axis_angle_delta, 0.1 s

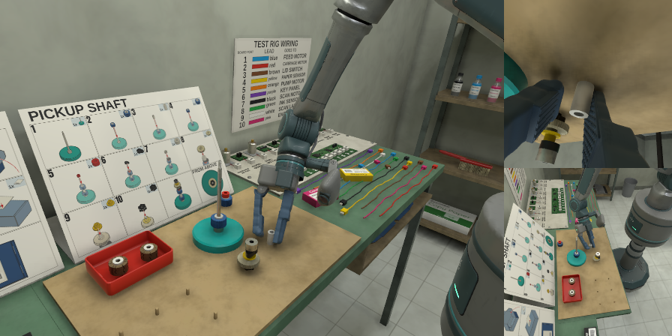R 511 91 829, -14 62 -77, -97 -22 0, 24. Base. Camera 283 630 1248, 43 -80 -41, -87 -50 6

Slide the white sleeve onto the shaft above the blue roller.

position: -0.1 0.0 0.0; gripper: 0.9
base: 0.0 0.0 0.0
